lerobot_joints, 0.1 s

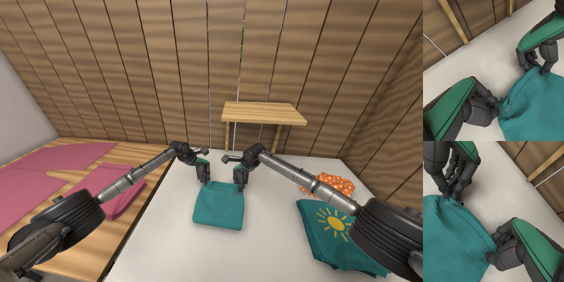R joints 69 17 -72 64 59 -70 29, 576 -36 817, -35 -4 -94, 89 29 -35, 12, tips 15 31 125, 21 58 125, 4 59 125, -12 55 122, -28 61 109. L joints 58 30 -53 70 68 -66 15, 581 113 831, -35 -24 -91, -91 33 26, 0, tips 15 -38 124, 22 -51 126, 5 -47 123, -13 -47 122, -28 -49 109. Torso joints 268. Base. Camera 135 14 1342, 83 13 -54, 15 -99 -2
{"right_j1.pos": 69.3, "right_j2.pos": 16.9, "right_j3.pos": -72.5, "right_j4.pos": 63.7, "right_j5.pos": 58.9, "right_j6.pos": -70.2, "right_j7.pos": 28.5, "right_grip.pos": 13, "right_thumb_x.pos": 15.5, "right_thumb_y.pos": 31.4, "right_thumb_z.pos": 124.6, "right_index_x.pos": 20.7, "right_index_y.pos": 57.9, "right_index_z.pos": 124.6, "right_middle_x.pos": 4.1, "right_middle_y.pos": 59.3, "right_middle_z.pos": 124.8, "right_ring_x.pos": -12.3, "right_ring_y.pos": 55.1, "right_ring_z.pos": 122.1, "right_little_x.pos": -27.6, "right_little_y.pos": 60.9, "right_little_z.pos": 108.8, "left_j1.pos": 57.7, "left_j2.pos": 30.0, "left_j3.pos": -53.4, "left_j4.pos": 70.0, "left_j5.pos": 68.2, "left_j6.pos": -66.3, "left_j7.pos": 15.4, "left_grip.pos": 0, "left_thumb_x.pos": 15.1, "left_thumb_y.pos": -38.1, "left_thumb_z.pos": 124.1, "left_index_x.pos": 21.5, "left_index_y.pos": -51.0, "left_index_z.pos": 125.9, "left_middle_x.pos": 5.0, "left_middle_y.pos": -46.8, "left_middle_z.pos": 123.1, "left_ring_x.pos": -12.7, "left_ring_y.pos": -46.7, "left_ring_z.pos": 121.6, "left_little_x.pos": -27.8, "left_little_y.pos": -48.7, "left_little_z.pos": 109.1, "t1.pos": 267.5, "forward.pos": 0.0, "left.pos": 0.0, "turn_left.pos": 0.0}

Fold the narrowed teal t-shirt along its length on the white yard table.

{"right_j1.pos": 69.3, "right_j2.pos": 16.3, "right_j3.pos": -72.3, "right_j4.pos": 62.3, "right_j5.pos": 59.9, "right_j6.pos": -71.2, "right_j7.pos": 27.6, "right_grip.pos": 5, "right_thumb_x.pos": 15.0, "right_thumb_y.pos": 36.9, "right_thumb_z.pos": 124.6, "right_index_x.pos": 20.8, "right_index_y.pos": 56.3, "right_index_z.pos": 125.3, "right_middle_x.pos": 4.1, "right_middle_y.pos": 55.4, "right_middle_z.pos": 125.9, "right_ring_x.pos": -12.3, "right_ring_y.pos": 49.0, "right_ring_z.pos": 121.5, "right_little_x.pos": -27.6, "right_little_y.pos": 56.9, "right_little_z.pos": 108.8, "left_j1.pos": 57.7, "left_j2.pos": 29.9, "left_j3.pos": -53.4, "left_j4.pos": 70.0, "left_j5.pos": 68.2, "left_j6.pos": -66.4, "left_j7.pos": 15.4, "left_grip.pos": 0, "left_thumb_x.pos": 20.0, "left_thumb_y.pos": -75.9, "left_thumb_z.pos": 103.2, "left_index_x.pos": 18.3, "left_index_y.pos": -26.4, "left_index_z.pos": 113.6, "left_middle_x.pos": 5.1, "left_middle_y.pos": -41.2, "left_middle_z.pos": 119.7, "left_ring_x.pos": -12.4, "left_ring_y.pos": -47.4, "left_ring_z.pos": 121.6, "left_little_x.pos": -27.8, "left_little_y.pos": -49.4, "left_little_z.pos": 109.1, "t1.pos": 267.4, "forward.pos": 0.0, "left.pos": 0.0, "turn_left.pos": 0.0}
